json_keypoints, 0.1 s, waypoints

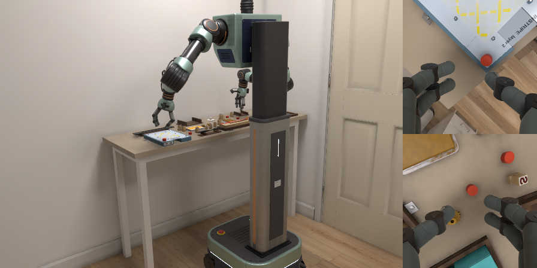R 479 -335 90, 26 -6 -96, 90 -36 26, 34, tips 0 -27 145, 12 25 147, -12 25 147. L 308 372 113, 26 15 -96, -74 -60 -29, 35, tips 0 27 146, 12 -26 147, -12 -25 146. Base. Camera -1306 1273 539, 79 -56 -26, -59 -81 -3
{"right": {"points": [448.2, -327.8, 205.7, 454.9, -324.8, 82.9, 503.7, -344.2, 97.1], "thumb": [0.0, -26.6, 145.4], "index": [11.5, 24.7, 146.8], "middle": [-11.5, 25.1, 146.7]}, "left": {"points": [277.7, 354.8, 227.4, 288.0, 355.7, 104.8, 328.8, 388.7, 120.7], "thumb": [0.0, 26.6, 145.7], "index": [11.5, -25.6, 146.8], "middle": [-11.5, -25.1, 146.4]}, "base": [0.0, 0.0, 0.000]}

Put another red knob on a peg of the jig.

{"right": {"points": [465.3, -326.3, 193.8, 463.3, -321.4, 70.8, 513.3, -341.1, 81.5], "thumb": [0.0, -26.6, 145.5], "index": [11.5, 25.0, 146.9], "middle": [-11.5, 25.5, 146.7]}, "left": {"points": [279.9, 355.6, 226.8, 289.0, 356.1, 104.0, 330.4, 389.5, 119.7], "index": [11.5, -25.5, 146.8], "middle": [-11.5, -25.2, 146.4]}, "base": [0.2, -0.3, 0.000]}
